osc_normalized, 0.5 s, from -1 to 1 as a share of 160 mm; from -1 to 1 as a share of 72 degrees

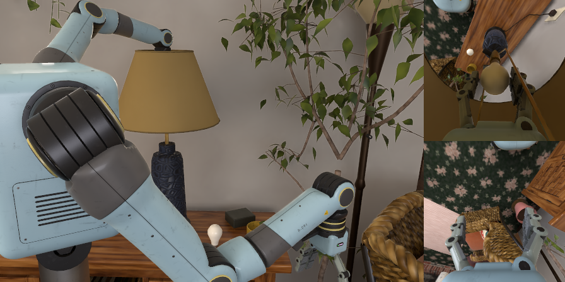R 515 -241 280, 0 0 -100, 0 100 0, 104. L 471 608 588, 4 -1 -100, -1 100 -1, 63. Camera -44 -745 812, 46 85 -27, 88 -47 1

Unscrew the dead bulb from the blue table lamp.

[0.001, 0.000, 0.000, 0.000, 0.000, 0.000, -1.00, 0.004, -0.003, 0.000, 0.000, 0.000, -0.235, -0.22]
